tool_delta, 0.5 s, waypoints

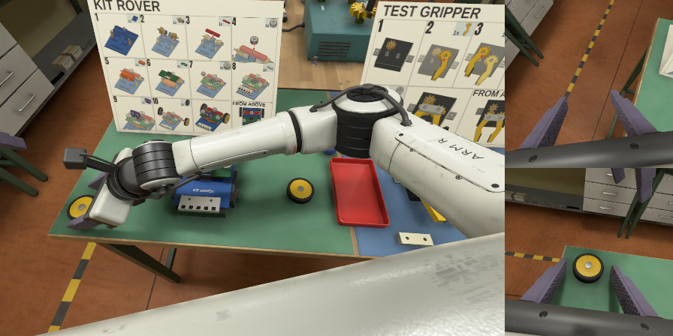R -341 439 206, -79 61 5, 7 0 100, 78. L -508 359 282, -24 82 52, 90 0 43, 78. Base. Head -11 56. Camera 470, 0 83 56, 100 0 0

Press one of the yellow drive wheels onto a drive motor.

R501500525500500500460 L500500500 B500500500
